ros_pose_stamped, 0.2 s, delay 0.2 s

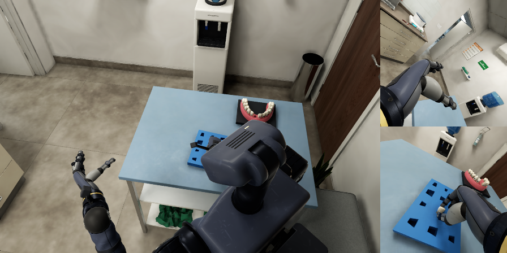R 460 -277 898, 27 0 -96, 55 -82 16, 7, tips 15 29 125, 16 59 127, 6 43 74, -10 40 66, -21 40 60. L 510 217 1229, 58 -81 -5, -81 -58 5, 96, tips 15 12 123, 21 -106 124, 4 -106 125, -13 -107 122, -28 -104 102. Base. Camera -101 321 1997, 50 -43 -75, -64 -77 1
right_pose: {position: {x: 0.4599, y: -0.2772, z: 0.8983}, orientation: {x: 0.945, y: 0.299, z: 0.129, w: 0.043}}
right_gripper: {position: 0.0070}
right_thumb: {thumb_x: 0.0153, thumb_y: 0.0294, thumb_z: 0.1246}
right_index: {index_x: 0.0157, index_y: 0.0595, index_z: 0.1266}
right_middle: {middle_x: 0.0065, middle_y: 0.0433, middle_z: 0.0738}
right_ring: {ring_x: -0.0101, ring_y: 0.0401, ring_z: 0.0660}
right_little: {little_x: -0.0212, little_y: 0.0395, little_z: 0.0595}
left_pose: {position: {x: 0.5101, y: 0.2173, z: 1.2286}, orientation: {x: 0.652, y: -0.316, z: 0.605, w: 0.331}}
left_gripper: {position: 0.0960}
left_thumb: {thumb_x: 0.0151, thumb_y: 0.0120, thumb_z: 0.1231}
left_index: {index_x: 0.0211, index_y: -0.1056, index_z: 0.1242}
left_middle: {middle_x: 0.0040, middle_y: -0.1062, middle_z: 0.1253}
left_ring: {ring_x: -0.0126, ring_y: -0.1069, ring_z: 0.1215}
left_little: {little_x: -0.0281, little_y: -0.1044, little_z: 0.1022}
base: {forward: 0.0000, left: 0.0000, turn_left: 0.000}

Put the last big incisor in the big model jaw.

right_pose: {position: {x: 0.4599, y: -0.2771, z: 0.9110}, orientation: {x: 0.945, y: 0.299, z: 0.128, w: 0.042}}
right_gripper: {position: 0.0000}
right_thumb: {thumb_x: 0.0167, thumb_y: 0.0474, thumb_z: 0.1185}
right_index: {index_x: 0.0188, index_y: 0.0417, index_z: 0.1184}
right_middle: {middle_x: 0.0065, middle_y: 0.0435, middle_z: 0.0694}
right_ring: {ring_x: -0.0101, ring_y: 0.0400, ring_z: 0.0614}
right_little: {little_x: -0.0204, little_y: 0.0401, little_z: 0.0553}
left_pose: {position: {x: 0.5103, y: 0.2171, z: 1.2284}, orientation: {x: 0.652, y: -0.316, z: 0.605, w: 0.331}}
base: {forward: 0.0001, left: -0.0001, turn_left: 0.000}
